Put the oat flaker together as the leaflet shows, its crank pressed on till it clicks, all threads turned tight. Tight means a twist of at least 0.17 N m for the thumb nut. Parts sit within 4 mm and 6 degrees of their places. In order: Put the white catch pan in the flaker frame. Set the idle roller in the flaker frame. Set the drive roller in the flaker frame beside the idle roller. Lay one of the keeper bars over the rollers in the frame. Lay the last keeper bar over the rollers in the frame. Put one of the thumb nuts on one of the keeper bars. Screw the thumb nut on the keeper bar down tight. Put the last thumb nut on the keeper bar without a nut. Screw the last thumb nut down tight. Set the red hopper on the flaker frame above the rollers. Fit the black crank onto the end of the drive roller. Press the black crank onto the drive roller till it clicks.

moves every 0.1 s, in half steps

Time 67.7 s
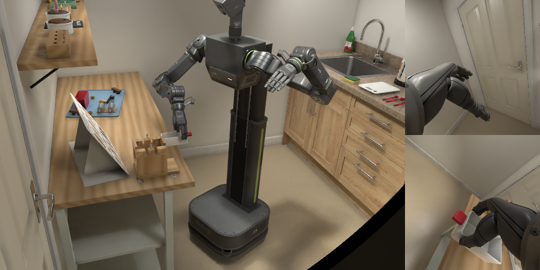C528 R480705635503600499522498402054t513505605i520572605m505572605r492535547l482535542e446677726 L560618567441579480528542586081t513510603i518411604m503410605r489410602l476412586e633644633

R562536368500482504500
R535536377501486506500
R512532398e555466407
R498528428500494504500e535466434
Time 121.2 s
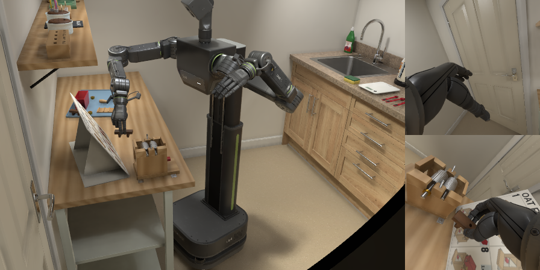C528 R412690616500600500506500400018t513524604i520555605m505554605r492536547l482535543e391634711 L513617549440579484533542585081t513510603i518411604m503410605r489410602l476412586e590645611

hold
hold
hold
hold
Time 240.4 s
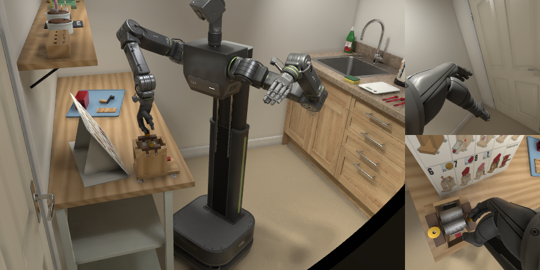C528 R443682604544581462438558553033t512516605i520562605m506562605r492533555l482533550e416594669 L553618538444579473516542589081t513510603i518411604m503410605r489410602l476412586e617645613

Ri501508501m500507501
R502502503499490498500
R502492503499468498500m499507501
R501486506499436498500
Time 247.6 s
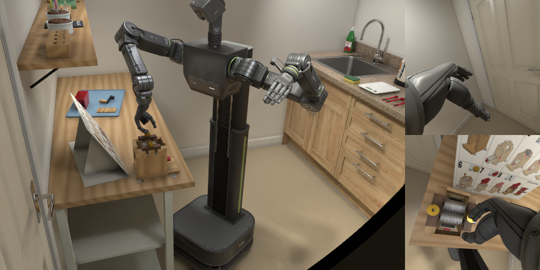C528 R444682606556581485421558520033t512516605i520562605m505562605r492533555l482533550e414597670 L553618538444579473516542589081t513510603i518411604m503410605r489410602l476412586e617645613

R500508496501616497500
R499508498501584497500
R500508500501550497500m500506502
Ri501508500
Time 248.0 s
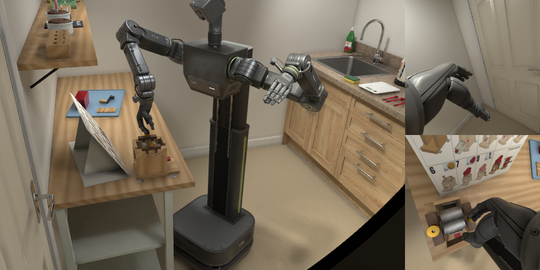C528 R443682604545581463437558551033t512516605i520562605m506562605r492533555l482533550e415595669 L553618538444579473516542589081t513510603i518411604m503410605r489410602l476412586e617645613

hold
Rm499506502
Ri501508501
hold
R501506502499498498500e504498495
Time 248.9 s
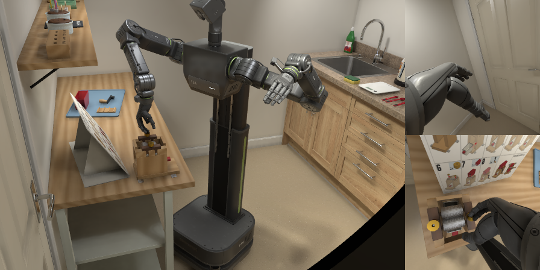C528 R444681604551581472429558539039t512516605i521568606m505567607r492533555l482533550e415595670 L553618538444579473516542589081t513510603i518411604m503410605r489410602l476412586e617645613

R498488513499368498500i500501500m500498499e476528510
R498492513499360498500i499495500m500495498e480530505
R498498513500356500500i499493500e484532501
R497500511500354500500e486534497
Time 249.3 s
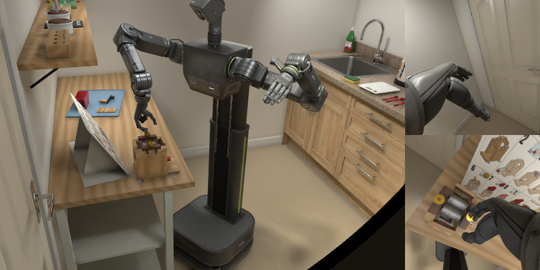C528 R444679607557581514421559481036t512516605i520566606m505564606r492533555l482533550e411600671 L553617538444579473516542589081t513510603i518411604m503410605r489410602l476412586e617645613

R495500510500354500500e490532495
R495498510500354500500m500499500
R492500510500354500500
R491500508500352500500e497532488
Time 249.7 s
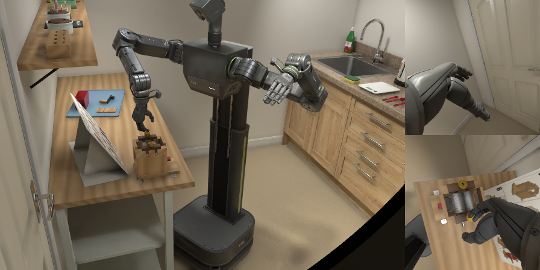C528 R442679610530581551459559430034t512516605i520563606m505563606r492533555l482533550e410605670 L553618538444579473516542589081t513510603i518411604m503410605r489410602l476412586e617645613

R490500506500352500500e502522487
R490500504500352500500e509506485
R491504501500354500500e509508485
R490510499500358500500e508512486
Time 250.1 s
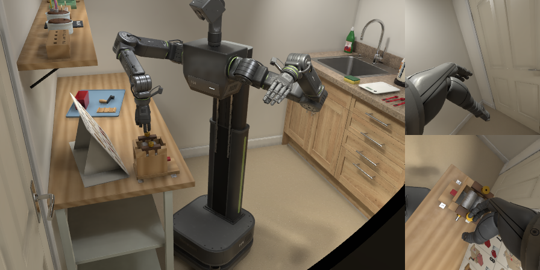C528 R439679610484581557522559422034t512516605i520563606m505563606r492533555l482533550e410607668 L553618538444579473516542589081t513510603i518411604m503410605r489410602l476412586e617645613

R493518500500376500500
R494520499500404500500
R498516501500458500500
R500510504500514500500
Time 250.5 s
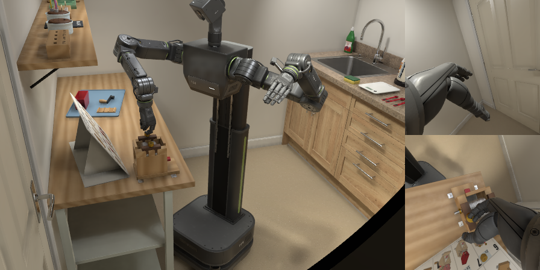C528 R438682609456581539560559446032t512516605i520561605m505561605r492533555l482533550e411610667 L553618538444579473516542589081t513510603i518411604m503410605r489410602l476412586e617645613

R500508507500570500500i500502500e501494502
R501506509500610500500m501503500e500488504
R504504510500634500500i501505500e501480506
R505504509500646500500m501504501e501478509
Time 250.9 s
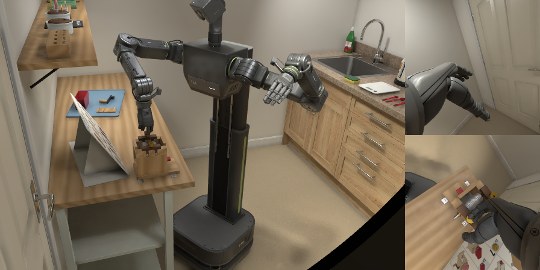C528 R439682609478581554530558425031t512516605i519559605m505560604r492533555l482533550e411609667 L553618538444579473516542589081t513510603i518411604m503410605r489410602l476412586e617645613

R507504507500650500500i501506501m500504502e499482510
R508504505502650499500i501506501m500504502e499482510
R508506502502650499500i501506501m500505502
R508506502502650499500i501507501
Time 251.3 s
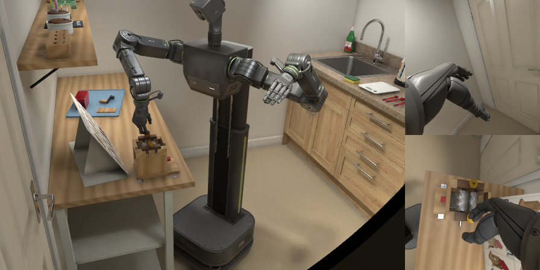C528 R442682610524581553467558426032t512516605i520560605m505561604r492533555l482533550e410605669 L553618538444579473516542589081t513510603i518411604m503410605r489410602l476412586e617645613

R509506499500650500500e508474505
R508506498500648500500i501507501m501505502e511470503
R505506497499648498500i501508501m501506502e516468499
R504506495501650497500
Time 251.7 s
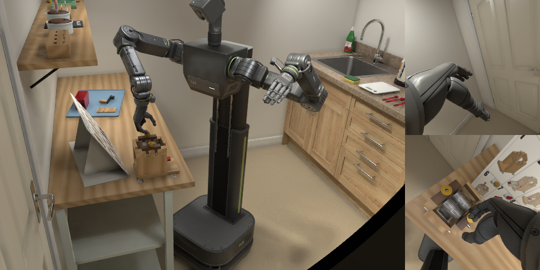C528 R443682608554582520424558472032t512516605i520561605m505562605r492533555l482533550e412600670 L553617538444579473516542589081t513510603i518411604m503410605r489410602l476412586e617645613

R501506494501650497500
R500508493501646497500i501508500
R500508496501628497500m500505502
R498506497500598500500
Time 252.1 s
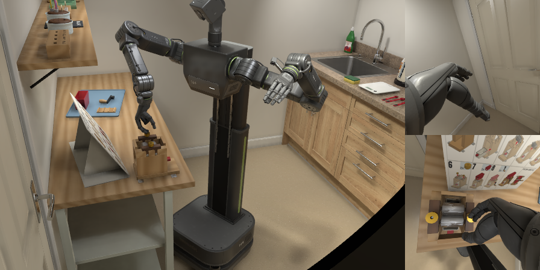C528 R444682605553581475426559533033t512516605i520562605m505562605r492533555l482533550e415596670 L553618538444579473516542589081t513510603i518411604m503410605r489410602l476412586e617645613

R500498500500544500500i501508501m501506503
R501488502500488500500
R501484506501432497500
R501486509501392497500m500504501e477522512
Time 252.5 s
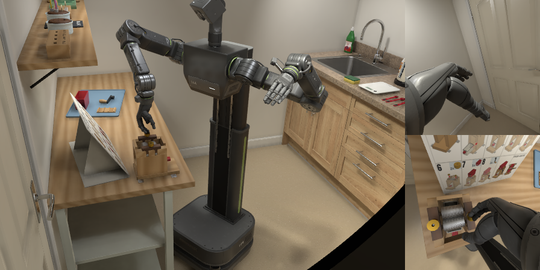C528 R444681604551581472428558539038t512516605i520568606m506566607r492533555l482533550e415595670 L553618538444579473516542589081t513510603i518411604m503410605r489410602l476412586e617645613

R498490513499370498500i500499500m500499499e476526510
R499492514500358500500i499494500m499496498e480530505
R498496513498356501500e480534503
R497498511500354500500i500496500m500497499e485536498
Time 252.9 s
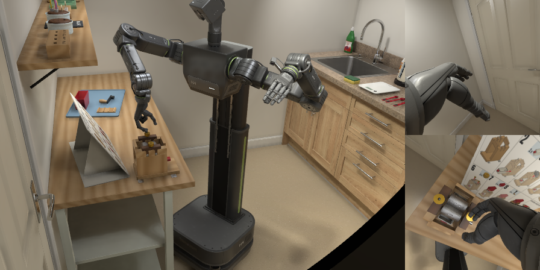C528 R444679607557581514421558481036t512516605i520565606m505564606r492533555l482533550e411600671 L553618538444579473516542589081t513510603i518411604m503410605r489410602l476412586e617645613

R495500510500354500500e489536493
R492500510500354500500e492534491
R492500510500354500500e495532489
R491500508500352500500e498526489
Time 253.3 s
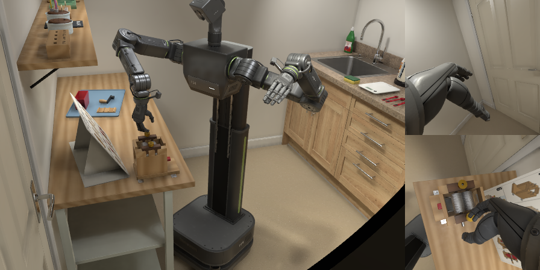C528 R442680610529581551459559430034t512516605i520563606m506563606r492533555l482533550e410605670 L553618538444579473516542589081t513510603i518411604m503410605r489410602l476412586e617645613

R491498505500352500500e502526485
R490500504500352500500e508510486
R489504502500354500500e509508485
R490510499500358500500e508512486
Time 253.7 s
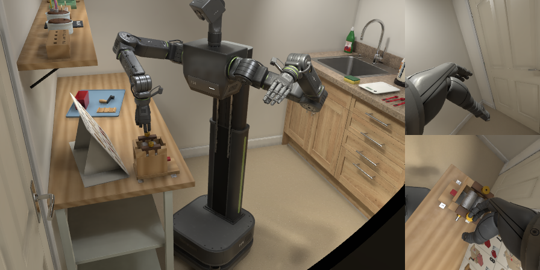C528 R439680610484581556522559422034t512516605i520563606m506563606r492533555l482533550e410608668 L553618538444579473516542589081t513510603i518411604m503410605r489410602l476412586e617645613

R493518500500376500500e505520485
R494520499500404500500
R498516501500458500500
R500510504500514500500
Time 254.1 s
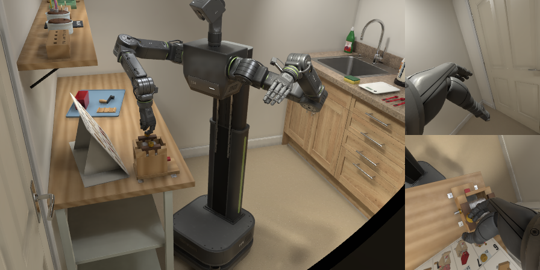C528 R438682609456581539560559446033t512516605i520561605m506561605r492533555l482533550e411610667 L553618538444579473516542589081t513510603i518411604m503410605r489410602l476412586e617645613

R500508507500570500500i500502500e502496499
R501506509500610500500i500503500m500503500e502486503
R504506510502634499500i500504500e501480506
R505506509502646499500i500505501m500504501e502476508
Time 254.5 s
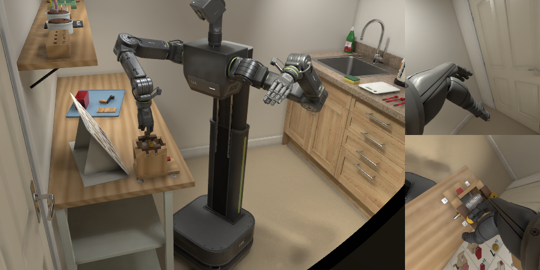C528 R439682609478581554530558425031t512516605i519559605m505560604r492533555l482533550e411609667 L553618538444579473516542589081t513510603i518411604m503410605r489410602l476412586e617645613

R507504507502650499500e498486508
R508504505500650500500i501506501m500505502e497486511
R508506505500650500500e499484510
R508506502502650499500i501507501e504478507
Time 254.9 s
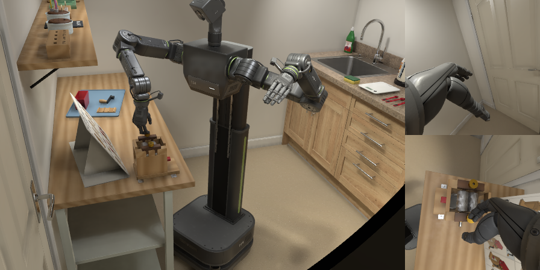C528 R442682609524581553467558425032t512516605i519560605m505561604r492533555l482533550e410605669 L553618538444579473516542589081t513510603i518411604m503410605r489410602l476412586e617645613

R507506500502650499500m500505503
R506506499502650499500i501507501
R505506497502648499500m500505503e515470498
R504508495502650499500i502507501m500506502
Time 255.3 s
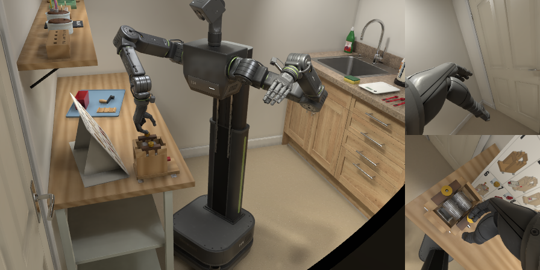C528 R443682608555581520424558472032t512516605i519561605m505561605r492533555l482533550e412601670 L553618538444579473516542589081t513510603i518411604m503410605r489410602l476412586e617645613

R502508496501650497500e528466488
R501508494501646497500i502508501e523474491
R500508496501626497500e520482490
R501508497502602499500i502508500m500507501e509498492
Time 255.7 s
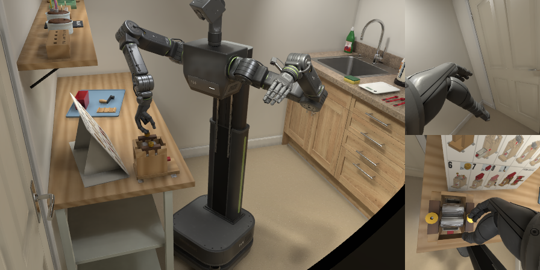C528 R443682605553581476426558533033t512516605i520562605m505562605r492533555l482533550e415595670 L553618538444579473516542589081t513510603i518411604m503410605r489410602l476412586e617645613

R499508498500566500500e503504493
hold
R501508502499516498500m500506502
hold
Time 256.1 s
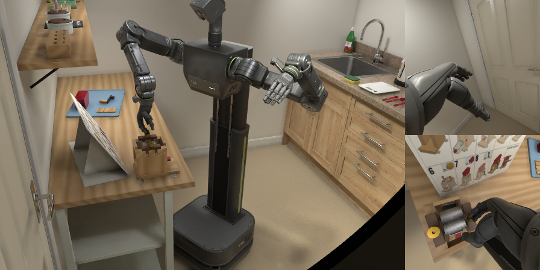C528 R443682604544581462437558552034t512516605i520562605m505562605r492533555l482533550e416595669 L553618538444579473516542589081t513510603i518411604m503410605r489410602l476412586e617645613

hold
hold
Ri502508501
R501502502499490498500
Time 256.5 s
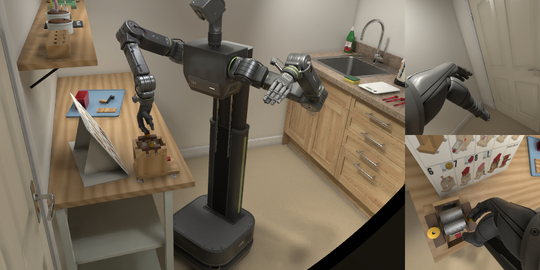C528 R443682604544581462438558553033t512516605i520562605m506562605r492533555l482533550e416595669 L553618538444579473516542589081t513510603i518411604m503410605r489410602l476412586e617645613

R502492503499468498500i501508501m499507502
R501488506499436498500
R501486509499402498500i501506501
R499488510499376498500i500503501e479524511
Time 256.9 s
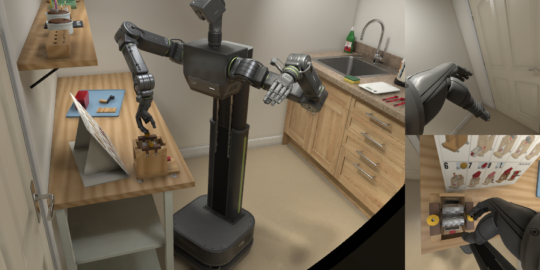C528 R444680605555581480424559527040t512516605i521569606m505568607r492533555l482533550e413597671 L553618538444579473516542589081t513510603i518411604m503410605r489410602l476412586e617645613

R498490513500362500500i500499500m500497499e483524506
R498494513500356500500i499494499m501495498e486528499
R498498513500354500500i499494499m501495499e486532497
R497500511500354500500e486536497
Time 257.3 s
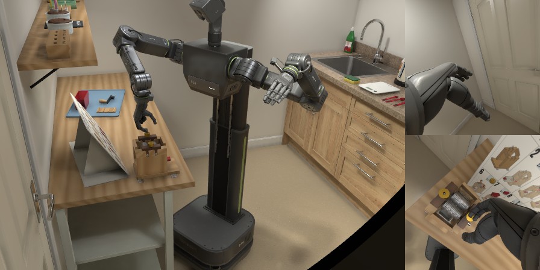C528 R444679608553581525427559466035t512516605i520564605m506564606r492533555l482533550e411601671 L553618538444579473516542589081t513510603i518411604m503410605r489410602l476412586e617645613

R495500510500354500500i500498500m500498500e491534494
R492500510500354500500i500499500e495532491
R491500508500354500500e497532488
R490498506499354498500e500524488
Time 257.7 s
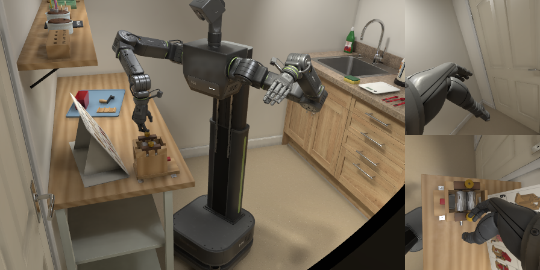C528 R441680610519581556473559424034t512516605i520563605m505562606r492533555l482533550e409606670 L553618538444579473516542589081t513510603i518411604m503410605r489410602l476412586e617645613

R491498505499352498500e508508486
R490502504500352500500e511506484
R491508501500352500500e510512482
R492514498500366500500e503524486
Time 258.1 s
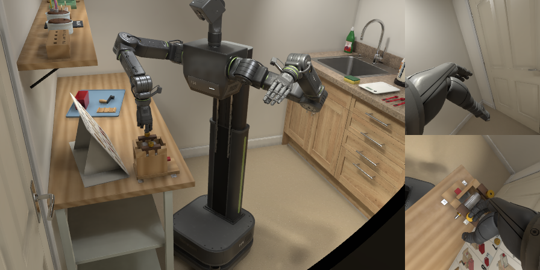C528 R439680610473581552537559428034t512516605i520563605m505562606r492533555l482533550e410608668 L553618538444579473516542589081t513510603i518411604m503410605r489410602l476412586e617645613

R493520500500386500500e500528488
R496518500500432500500e500518493
R499514503500486500500
R500508504500544500500
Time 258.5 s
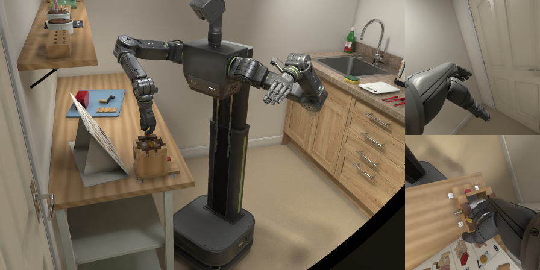C528 R438682609457581540559559445031t512516605i520560605m505560605r492533555l482533550e411611667 L553618538444579473516542589081t513510603i518411604m503410605r489410602l476412586e617645613

R502506508500592500500m500503501e501492502
R502506508500624500500i500504501m500504501e500484507
R504504510500640500500i500505501m500505501e501478509
R507504507500648500500m500505501e501476509
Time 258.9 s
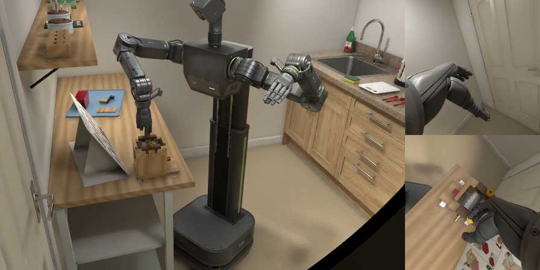C528 R440682610489581557515558420031t512516605i519559605m505560604r492533555l482533550e410609667 L553618538444579473516542589081t513510603i518411604m503410605r489410602l476412586e617645613

R506504506500650500500i501506501m500506502e497484511
R507506503500650500500i501507501e498486508
R507506503502650499500m501506502
R507506500502650499500i502508501e504478507
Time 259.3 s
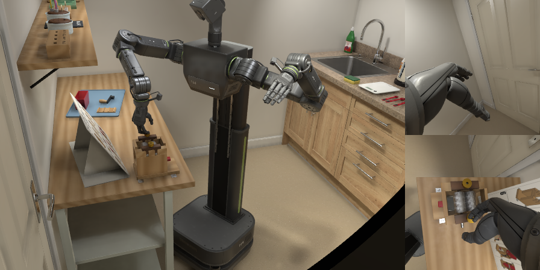C528 R442682609534581547453558433032t512516605i519560605m505561604r492533555l482533550e410606670 L553618538444579473516542589081t513510603i518411604m503410605r489410602l476412586e617645613

R506506499502650499500
R505506497502650499500m500506502e513470499
R504506495502650499500i502509501m500507502
R504508495501650497500e523468491
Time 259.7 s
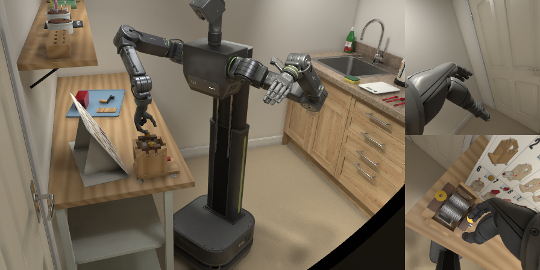C528 R444682607558581508420558488032t512516605i520561605m505562605r492533555l482533550e411601670 L553617538444579473516542589081t513510603i518411604m503410605r489410602l476412586e617645613

R501508494501648497500
R500508496499636498500i502509500m500507502
R500508496502616499500
R499502498
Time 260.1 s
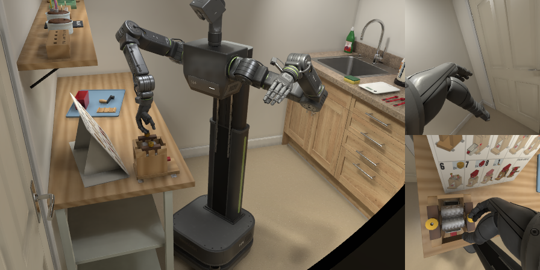C528 R443682605549581469431558542033t512516605i520562605m505562605r492533555l482533550e415596669 L553618538444579473516542589081t513510603i518411604m503410605r489410602l476412586e617645613

R500492500502518499500i501509501m500507503
R500486504499460498500
R501486509499410498500
R498488513499378498500m500503500
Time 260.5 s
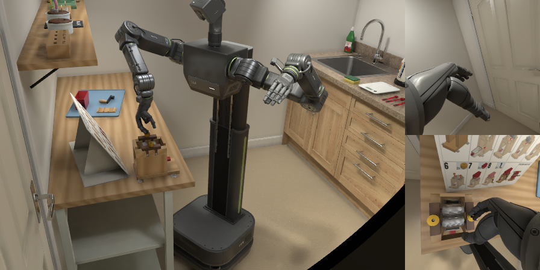C528 R444681605555581480424559527040t512516605i521570606m505568608r492533555l482533550e414596670 L553618538444579473516542589081t513510603i518411604m503410605r489410602l476412586e617645613

R498492513500362500500i500501500m500497499
R498494513500356500500i499494500m500495498e480532505
R498498513500354500500i499493500e487530498
R497498511500354500500i499494500m500497499e491530494
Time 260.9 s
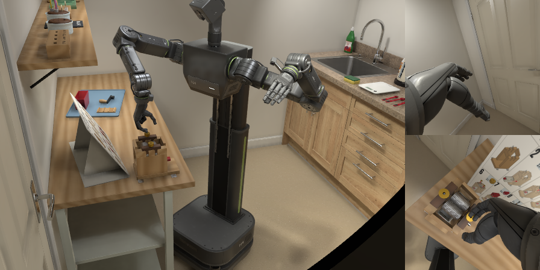C528 R444680608553581525427559466036t512516605i520565606m505564606r492533555l482533550e411602671 L553618538444579473516542589081t513510603i518411604m503410605r489410602l476412586e617645613

R495500510500354500500e491532494
R492500510499354498500e494534490
R491500508499354498500e496530490
R490498506500354500500e502524487
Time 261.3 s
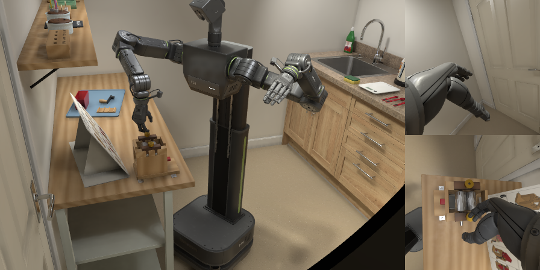C528 R441680610519581556474559424034t512516605i520563606m505563605r492533555l482533550e409606670 L553618538444579473516542589081t513510603i518411604m503410605r489410602l476412586e617645613

R490498504500352500500e509508485
R490502504500352500500e511504484
R491508501500354500500e508510486
R493514500500366500500e503522486
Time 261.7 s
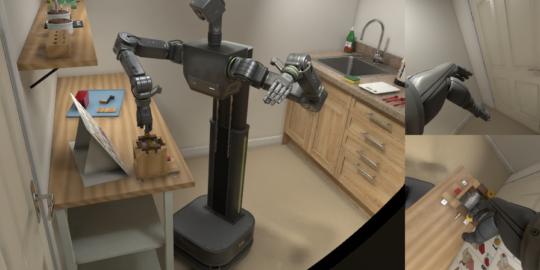C528 R439680610473581552537559428034t512516605i520563606m505563605r492533555l482533550e411608668 L553618538444579473516542589081t513510603i518411604m503410605r489410602l476412586e617645613

R493520500500386500500e502526487
R496518500500430500500
R499514503500486500500
R500508504500544500500i500501500
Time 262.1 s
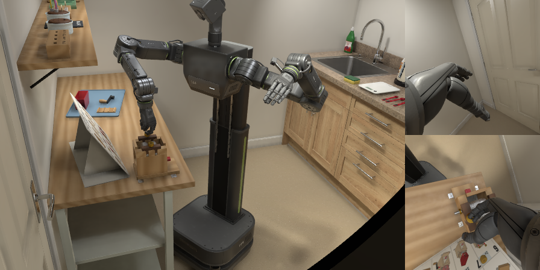C528 R438682609457581540559559445031t512516605i519560605m505560605r492533555l482533550e411611667 L553618538444579473516542589081t513510603i518411604m503410605r489410602l476412586e617645613

R501508509500592500500i501503500
R501506509500624500500m500503501e500484507
R504506510500642500500i501505500m500504501e501478506
R505504509500648500500i501506501m500505502e502474508
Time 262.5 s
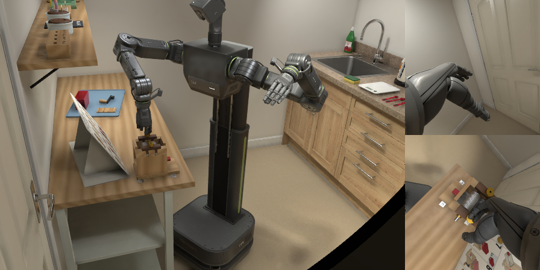C528 R440683610489581557515558420031t512516605i519560604m505560604r492533555l482533550e410609667 L553618538444579473516542589081t513510603i518411604m503410605r489410602l476412586e617645613

R507504507502650499500e498486508
R508506505502650499500i501506501m500506502e498488508
R508506502502650499500i501507501e500486507
R507506500502650499500m501506502
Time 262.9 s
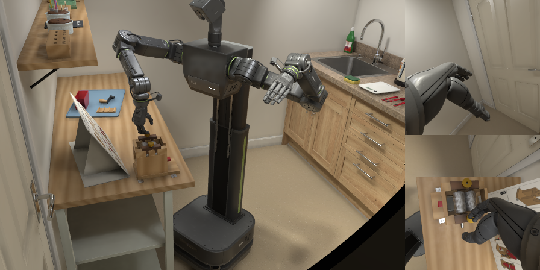C528 R442682609534581547453558434032t512516605i519560605m505561605r492533555l482533550e410606670 L553618538444579473516542589081t513510603i518411604m503410605r489410602l476412586e617645613

R506506499502650499500m501507502e509472504
R505506497502648499500i502508501
R505506497502648499500
R504508495502650499500m500507502e522468494
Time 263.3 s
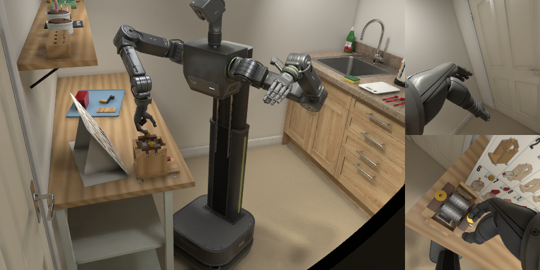C528 R444682607558581509420558487033t512516605i520561605m505562605r492533555l482533550e411601671 L553617538444579473516542589081t513510603i518411604m503410605r489410602l476412586e617645613

R501508494500650500500i502508501m500507502e526466489
R500508493499638498500m500507502e527470486
R500508496499616498500i502509501e517484490
R498508497501584497500m500507502e511496491
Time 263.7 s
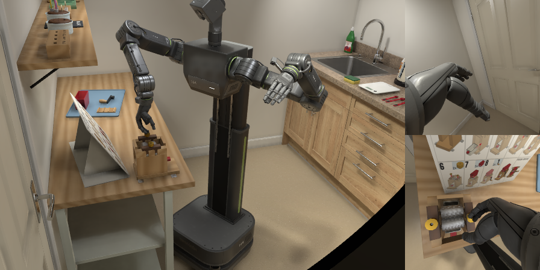C528 R443682605549581468431558543033t512516605i520562605m505562605r492533555l482533550e415596669 L553618538444579473516542589081t513510603i518411604m503410605r489410602l476412586e617645613

R499508498501550497500m500507502e504502495
Re501506494
hold
Rm500507503
